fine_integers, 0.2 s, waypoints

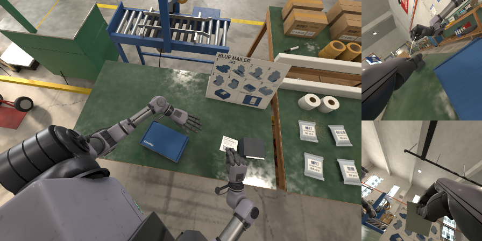R 435 -36 1026, 58 77 -28, 23 17 96, 0, tips 15 42 123, 21 53 125, 5 54 124, -12 43 55, -28 40 50. L 400 216 899, 15 -38 -91, -33 85 -41, 28, tips 55 -104 75, 30 -140 101, 5 -153 101, -20 -144 98, -44 -122 86. Base. Camera 198 41 1696, 25 27 -93, 73 -68 0
43506,-3574,102613,8164,21224,16426,0,1515,4205,12324,2095,5322,12529,500,5399,12417,-1180,4306,5528,-2770,3991,5042,39975,21636,89886,-5481,29508,-6293,2782,5523,-10397,7457,2989,-14018,10090,500,-15339,10150,-2007,-14439,9772,-4422,-12179,8559,0,0,0

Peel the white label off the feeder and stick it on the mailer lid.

43410,-3492,102576,8183,21215,16433,0,1630,4876,12108,2016,4866,12296,500,5158,12314,-1170,4310,5521,-2749,3998,5035,39876,21728,89868,-5486,29509,-6288,2748,5543,-10432,7482,2985,-14286,9725,500,-15372,10170,-1996,-14437,9781,-4444,-12177,8556,-3988,4328,221
